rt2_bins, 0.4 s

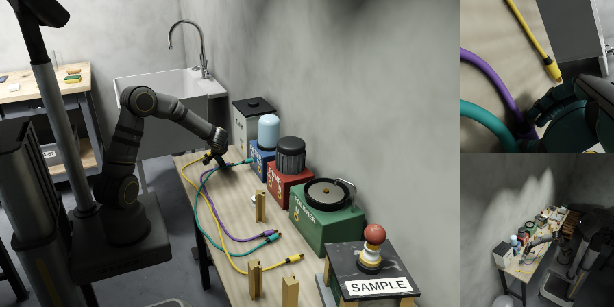R 453 252 14, 35 4 -93, -11 99 0, 26, tips 13 20 104, 17 59 105, 3 59 105. Base. Camera 126 -923 766, 25 83 -50, 95 -32 -5

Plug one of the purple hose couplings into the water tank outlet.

0 128 128 128 128 128 128 218 128 132 128 128 123 128 128 123 128 128 128 128
